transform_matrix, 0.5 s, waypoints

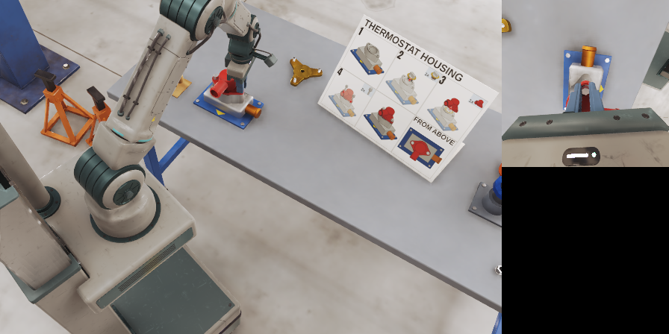R 552 131 111, 1 1 -100, -89 -45 -1, 12. Base. Camera -93 -567 1144, 38 38 -84, 73 -68 2
matrix: 0.449 -0.893 0.007 0.552 -0.893 -0.449 0.006 0.131 -0.002 -0.009 -1.000 0.111; gripper: 0.012
base: 0.000 0.000 0.000

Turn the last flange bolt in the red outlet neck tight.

matrix: -0.075 -0.997 0.007 0.549 -0.997 0.075 0.011 0.130 -0.011 -0.006 -1.000 0.110; gripper: 0.027
